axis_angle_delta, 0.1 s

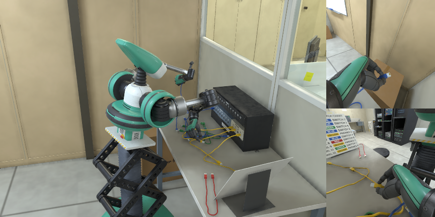R 384 -156 819, 13 -61 -78, -96 -26 4, 2, tips 13 34 124, 16 56 125, 7 45 63, -10 43 56, -22 42 51. L 645 377 992, 58 43 -69, 59 -81 0, 1, tips 16 -35 124, 16 -58 125, 7 -45 63, -10 -43 56, -22 -42 51. Base. Camera -732 -1405 1776, 51 76 -41, 83 -56 0

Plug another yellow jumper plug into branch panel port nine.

right position: 0.0 -0.1 0.2; rotation: 0.00 -1.00 0.00 0.5; gripper: 0.0; thumb: 0.6 2.6 -1.0; index: 0.5 -2.3 -1.1; middle: 0.0 0.0 0.0; ring: 0.0 0.0 0.0; little: 0.1 -0.1 0.0
left position: 0.0 0.0 0.0; gripper: 0.0; thumb: 0.1 -2.2 -0.9; index: 0.4 2.1 -1.0; middle: 0.0 0.0 0.0; ring: 0.0 0.1 0.0; little: 0.0 0.0 0.0
base: 0.0 0.0 0.0
